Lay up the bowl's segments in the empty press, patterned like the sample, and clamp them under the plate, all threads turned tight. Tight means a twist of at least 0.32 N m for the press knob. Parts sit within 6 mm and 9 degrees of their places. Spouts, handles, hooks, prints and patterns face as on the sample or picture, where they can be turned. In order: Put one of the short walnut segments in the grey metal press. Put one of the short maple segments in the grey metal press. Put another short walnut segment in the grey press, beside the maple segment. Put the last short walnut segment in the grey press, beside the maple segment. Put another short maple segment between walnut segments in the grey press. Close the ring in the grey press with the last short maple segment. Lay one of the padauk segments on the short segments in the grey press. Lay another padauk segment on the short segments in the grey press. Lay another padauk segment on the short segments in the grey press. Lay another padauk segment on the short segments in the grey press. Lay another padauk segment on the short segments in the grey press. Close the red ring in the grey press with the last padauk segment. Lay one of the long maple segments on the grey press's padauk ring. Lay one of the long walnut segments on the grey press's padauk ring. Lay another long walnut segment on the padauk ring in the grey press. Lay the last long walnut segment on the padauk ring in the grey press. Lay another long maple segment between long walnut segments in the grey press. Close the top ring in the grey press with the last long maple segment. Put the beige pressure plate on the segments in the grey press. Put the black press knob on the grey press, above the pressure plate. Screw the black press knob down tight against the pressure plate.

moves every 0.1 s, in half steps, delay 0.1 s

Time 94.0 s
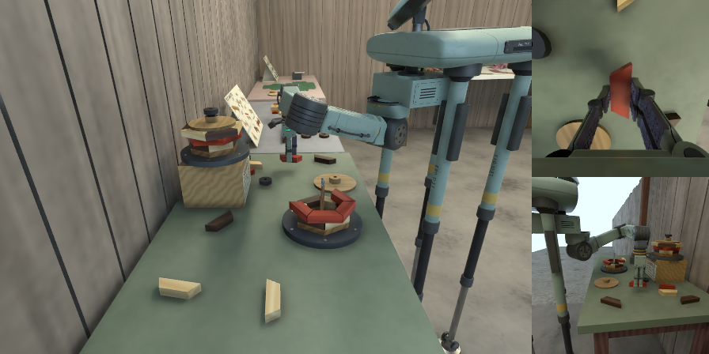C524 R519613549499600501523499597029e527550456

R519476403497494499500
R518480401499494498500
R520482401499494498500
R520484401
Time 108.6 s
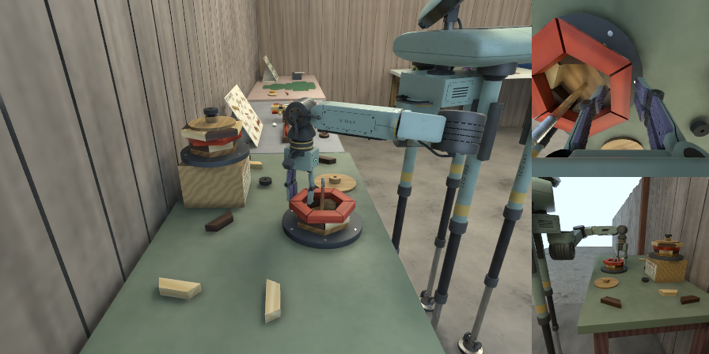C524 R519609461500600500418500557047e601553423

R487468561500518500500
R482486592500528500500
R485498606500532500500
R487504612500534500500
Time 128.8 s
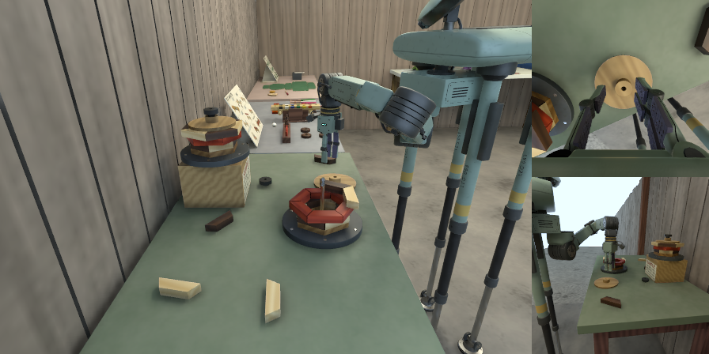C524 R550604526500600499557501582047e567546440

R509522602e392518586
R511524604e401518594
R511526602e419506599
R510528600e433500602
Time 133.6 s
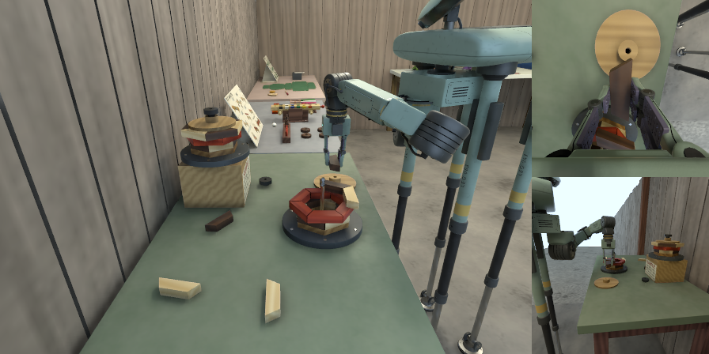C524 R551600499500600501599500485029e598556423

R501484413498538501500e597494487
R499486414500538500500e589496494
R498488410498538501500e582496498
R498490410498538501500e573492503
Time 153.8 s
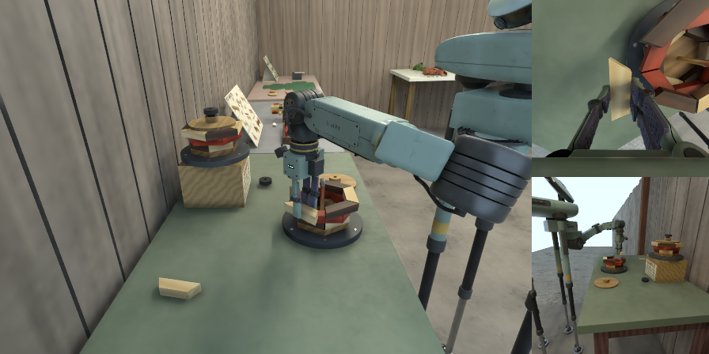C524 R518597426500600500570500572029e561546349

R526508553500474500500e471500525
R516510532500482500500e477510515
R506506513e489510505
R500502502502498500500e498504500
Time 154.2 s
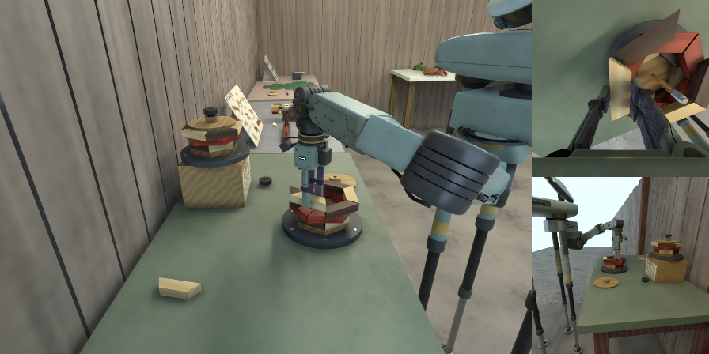C524 R523598436500600500557500582029e557546353

hold
hold
R500518500
R500534500
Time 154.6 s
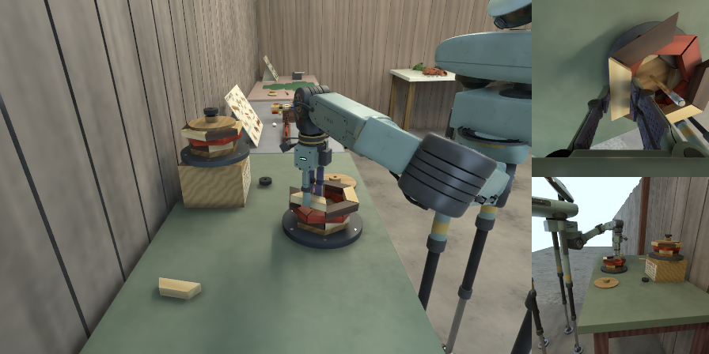C524 R522599436500600500557500582029e557547352

R498532500
R500522500
R500512500
hold
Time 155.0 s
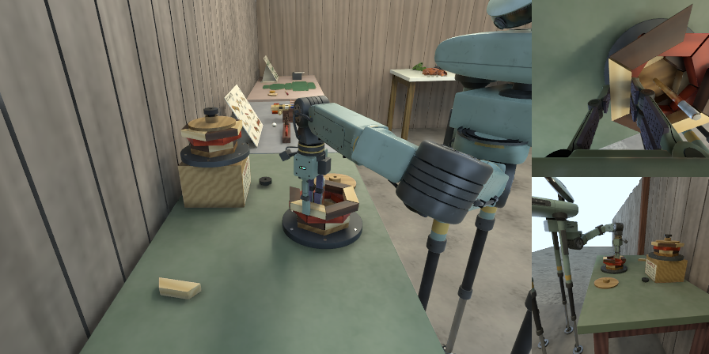C524 R523605436500600500557500582029e556549352

hold
R500500500500498500518
hold
R500502500500500500500
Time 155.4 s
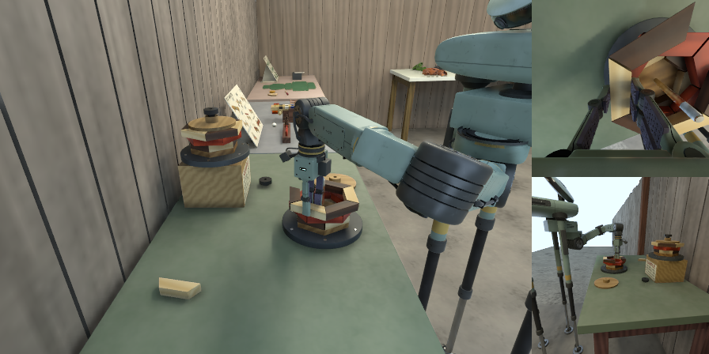C524 R522605436500600500556500583031e556549352

hold
hold
hold
R500486500
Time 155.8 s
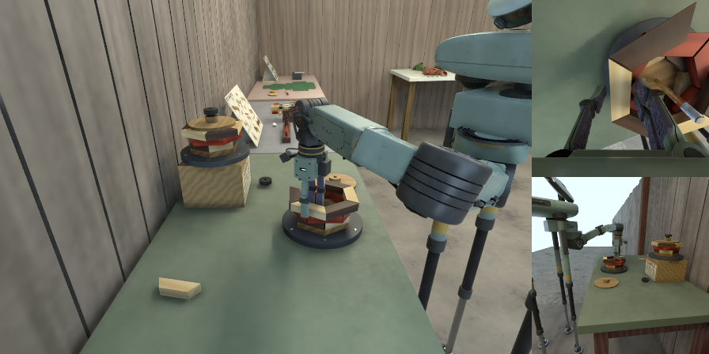C524 R522605436500600500556500583047e556549352

R500462500
R483454490500498500500
R453466473500494500500
R427482458500490500500
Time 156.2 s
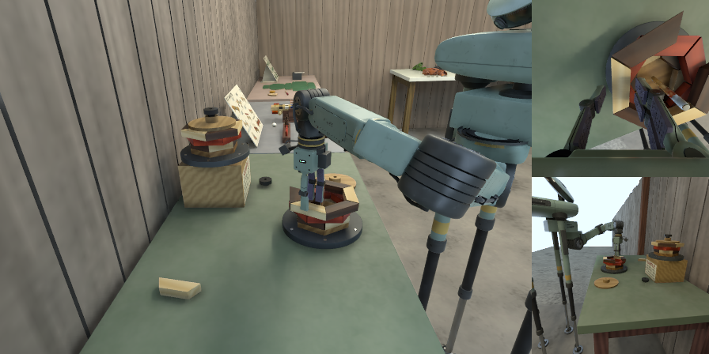C524 R520598434500600500555500583047e557547352

R416500449500490500500
R412512447500490500500
R412516447498488500500
R412518449498488500500
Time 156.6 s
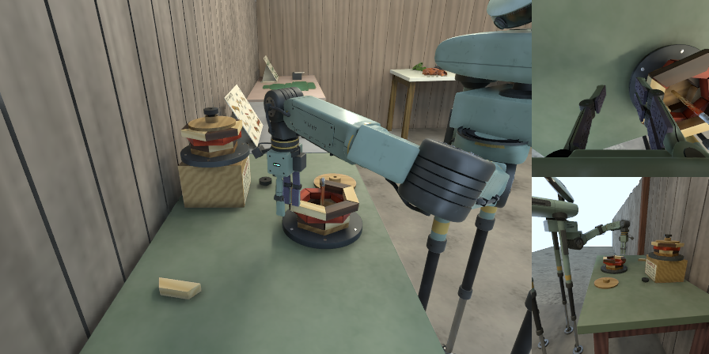C524 R501598423501600501548499587047e555549352

R410520448498490502500
R410524448500490502500
R412524449500490502500
R412524449498488502500
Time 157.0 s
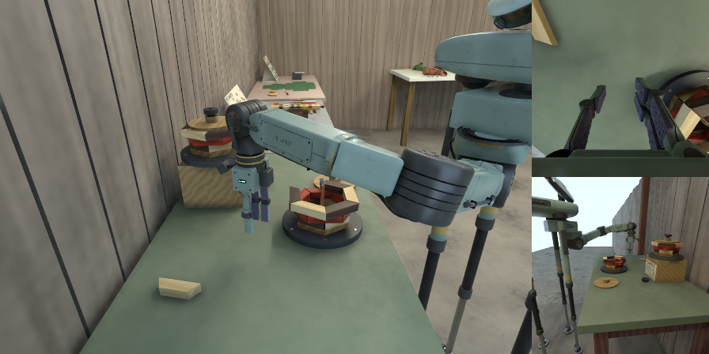C524 R482603412501600501541499591047e550553355

R410526448498488502500
R410528448498490502500
R412530449498490502500
R412532449498488502500
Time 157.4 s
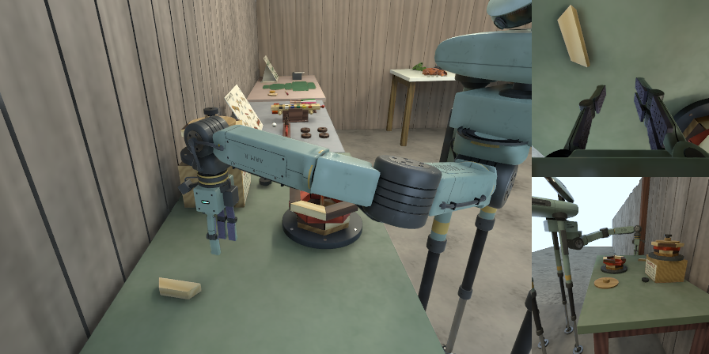C524 R463608401501600500533499594047e542558363

R412534451498488504500
R423536458498490504500
R442538468498492502500
R464532480
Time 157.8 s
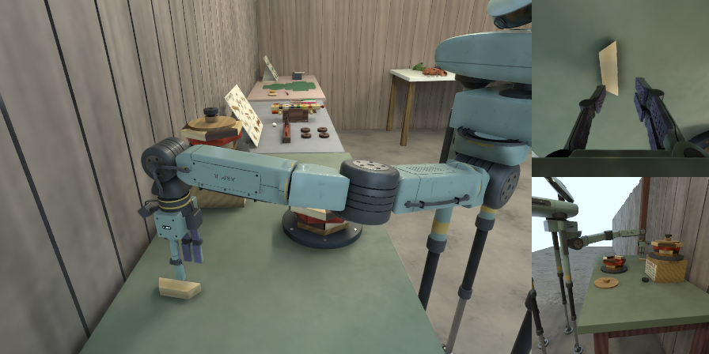C524 R446615391501600501525499597047e533564376

R483516492498498502500
hold
hold
hold
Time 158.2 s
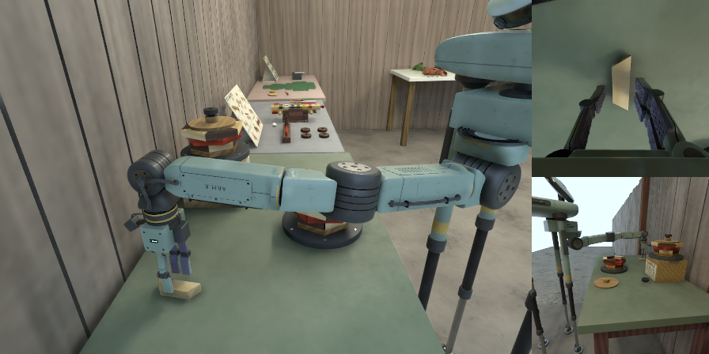C524 R443618389500600500524500597047e532565379

hold
R498518500
R498534502
R498536502
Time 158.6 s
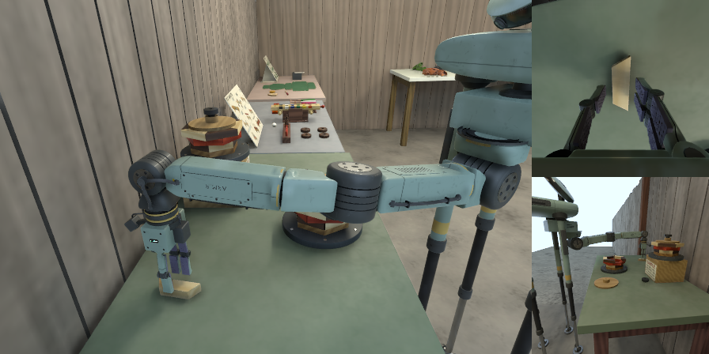C524 R443621389500600500524500597047e532567378

R500522500
R500510500
R500504500
hold
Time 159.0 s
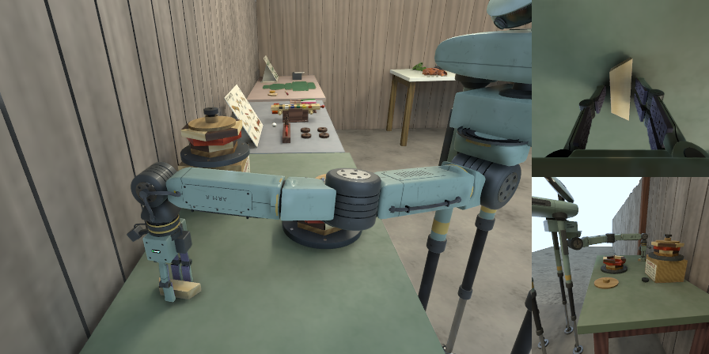C524 R443625389500600500524500597047e532569378

hold
R500500500500500500474
hold
hold
hold
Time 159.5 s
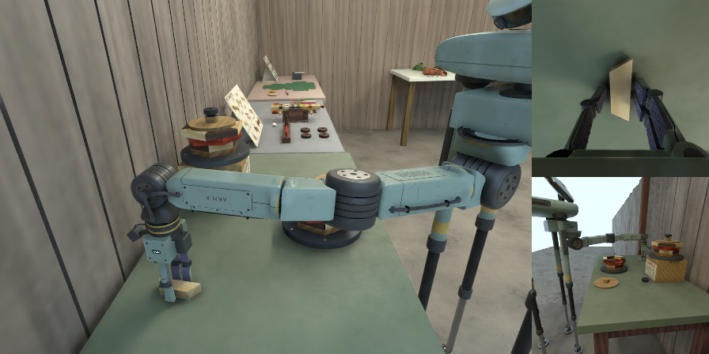C524 R443625389500600500524500597039e532569378

hold
hold
hold
hold
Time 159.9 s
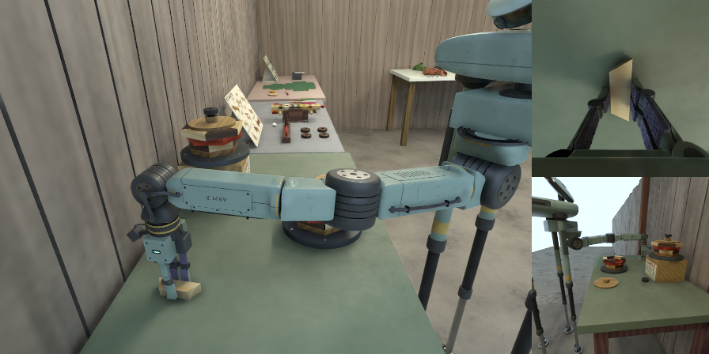C524 R443625389500600500524500597029e532569378

R500496500
R500474500
R504450504502498500500
R525444525500494500500
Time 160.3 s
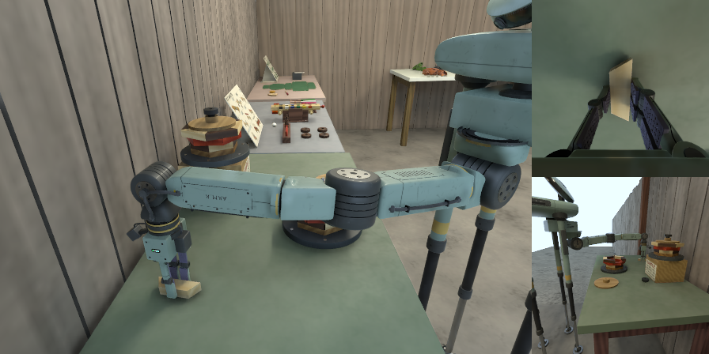C524 R443622389500600500524500597029e532566378

R548452549500488500500
R559460564500484500500
R566462569502482500500
R568464571502482498500
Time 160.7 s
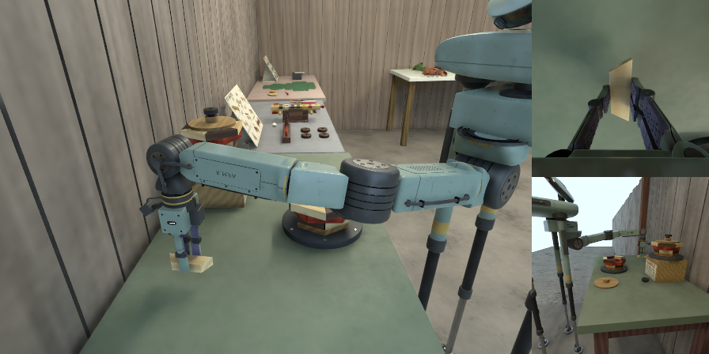C524 R453612400499600499515501599029e539559368

R570466573502482498500
R570470573502482498500e515480486
R571472575502482498500e513482491
R570476573500482498500
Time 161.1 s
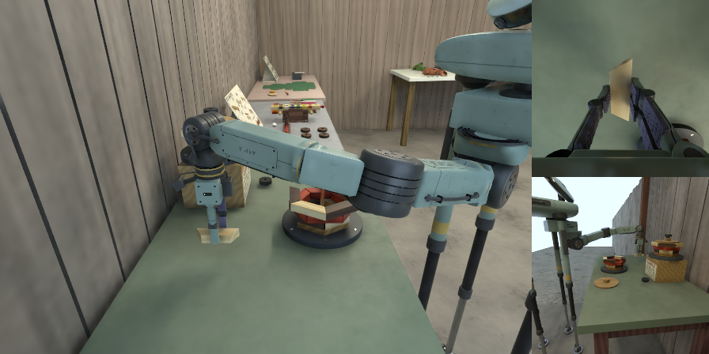C524 R468605415499600500501500600029e543554365

R572478573500482498500
R572480573502484498500
R574482572502484498500
R574484572502482498500
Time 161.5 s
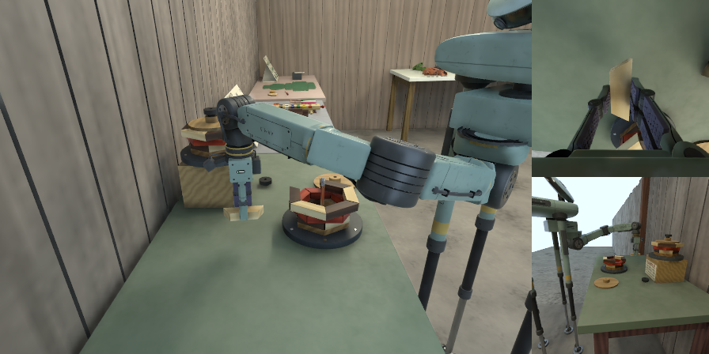C524 R484600431500600500489500599029e545548365

R575484574502482498500
R576488572500482498500e492496515
R576490572500482500500e482510520
R574492568502484500500e485500524
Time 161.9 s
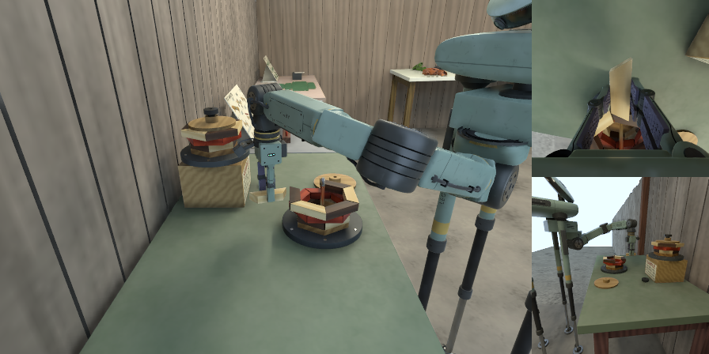C524 R500597446500600499475500597029e544546369

R576494568502484498500e487490530
R576498568502482498500e478508535
R574504568500482498500e474510539
R561510558500486498500e480500538
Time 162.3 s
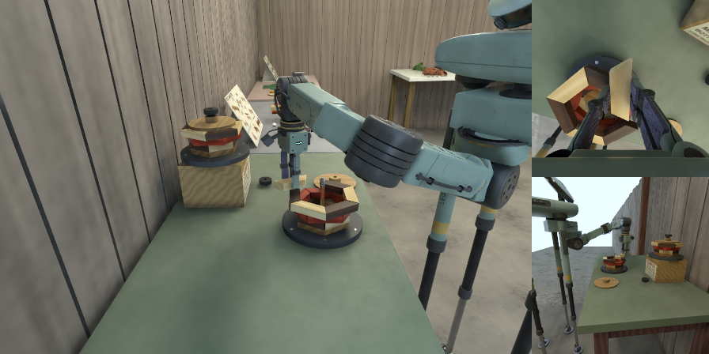C524 R517596461500600500463500593029e539546376

R547514543500490500500
R527510523502494500500
hold
R500500500
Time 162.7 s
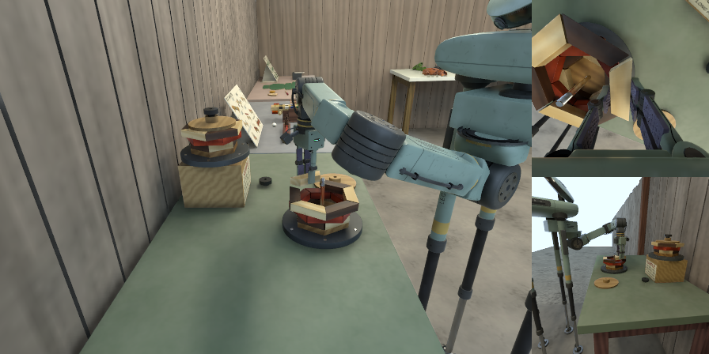C524 R525598469500600500457500590029e538545380

hold
R500504500
R500518500
R500532500
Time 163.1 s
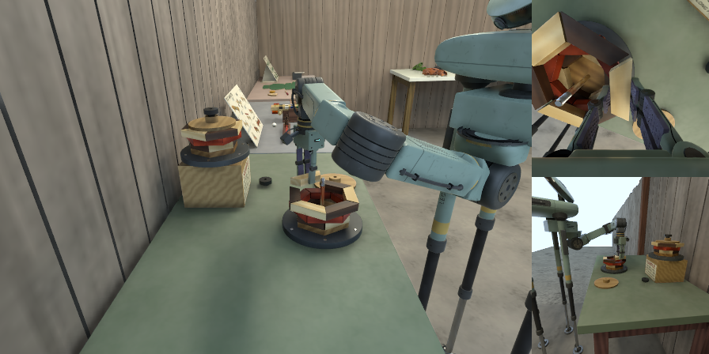C524 R525599469500600500457500590029e538546379

R498532500
R498524500
R500512500
hold
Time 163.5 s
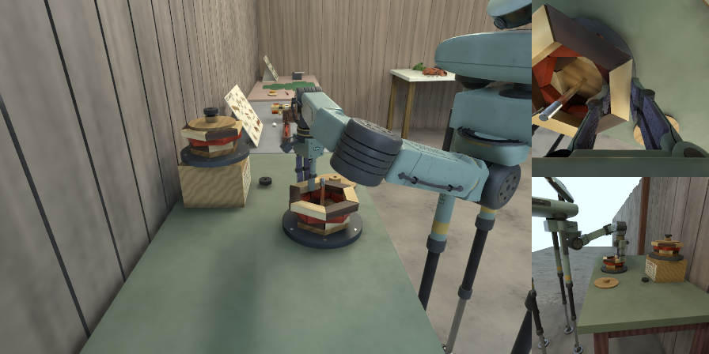C524 R525605469500600500457500590029e537548379

hold
R500502500500500500529
hold
hold
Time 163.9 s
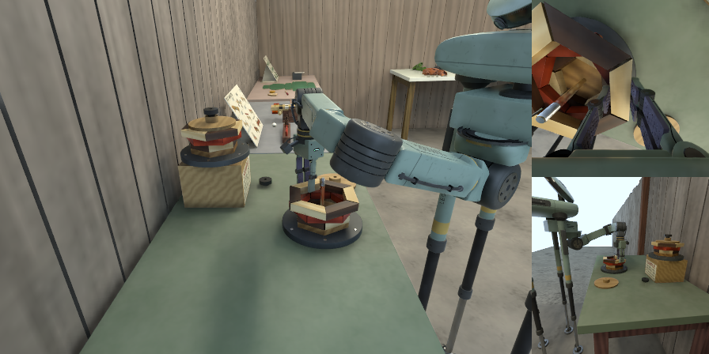C524 R525605469500600500457500590034e537548379

hold
hold
hold
hold
